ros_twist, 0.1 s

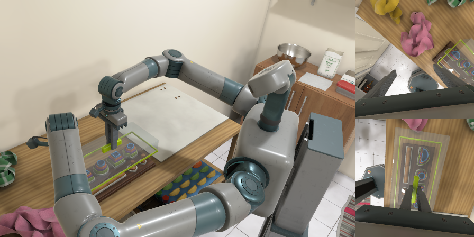R 597 52 169, 0 0 -100, 93 -38 0, 16. L 553 370 226, -1 0 -100, 48 -88 0, 128. Base. Camera 86 917 1023, 23 -78 -58, -93 -36 11

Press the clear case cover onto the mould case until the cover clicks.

right_twist: {linear: {x: -0.005, y: -0.002, z: -0.125}, angular: {x: 0.00, y: 0.00, z: 0.00}}
right_gripper: {position: 0.000}
left_twist: {linear: {x: 0.000, y: 0.000, z: 0.000}, angular: {x: 0.00, y: 0.00, z: 0.00}}
left_gripper: {position: 0.128}
cmd_vel: {linear: {x: 0.000, y: 0.000}, angular: {z: 0.00}}
